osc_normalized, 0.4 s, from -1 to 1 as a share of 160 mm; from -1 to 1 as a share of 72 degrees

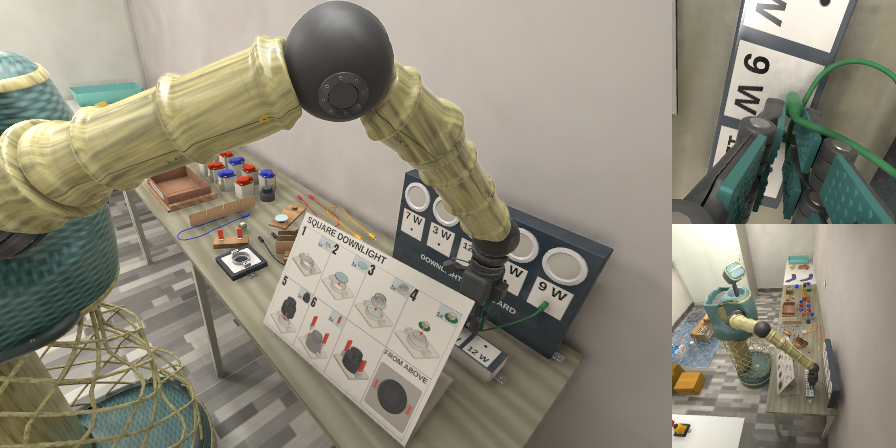R 800 -586 83, 0 -4 -100, 100 9 0, 11. Base. Camera 203 -853 685, 51 68 -53, 81 -58 4

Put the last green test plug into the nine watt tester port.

[-0.004, -0.002, -0.059, 0.012, -0.005, -0.006, 1.00, 0.000, 0.000, 0.000]
